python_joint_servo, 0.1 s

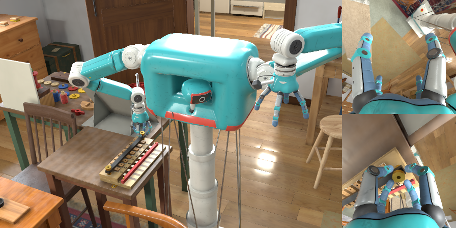R joints 16 72 -136 131 147 64 -157, -93 -373 82, 0 1 -100, -20 98 1, 37, tips 0 -25 124, 25 0 124, 0 25 123, -25 0 123. L joints 14 123 14 123 -48 94 -51, 270 379 559, 0 0 -100, 1 -100 0, 126, tips 0 73 123, 73 0 123, 0 -73 123, -73 0 123. Torso joints 631. Base. Camera 1318 573 1162, -76 -41 -50, -45 89 -6
right.servo_j([0.277, 1.257, -2.375, 2.293, 2.569, 1.117, -2.745])
right.gripper.move(0.037)
right.move_thumb(0.000, -0.025, 0.124)
right.move_index(0.025, 0.000, 0.124)
right.move_middle(0.000, 0.025, 0.123)
right.move_ring(-0.025, 0.000, 0.123)
left.servo_j([0.240, 2.146, 0.247, 2.139, -0.832, 1.634, -0.894])
left.gripper.move(0.126)
left.move_thumb(0.000, 0.073, 0.123)
left.move_index(0.073, 0.000, 0.123)
left.move_middle(0.000, -0.073, 0.123)
left.move_ring(-0.073, 0.000, 0.123)
torso.move(0.631)
base.move(0.000, 0.000, 0.000)

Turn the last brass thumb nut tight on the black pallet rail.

right.servo_j([0.287, 1.253, -2.385, 2.293, 2.570, 1.120, -2.780])
right.move_index(0.025, 0.000, 0.123)
left.servo_j([0.239, 2.146, 0.246, 2.140, -0.832, 1.633, -0.894])
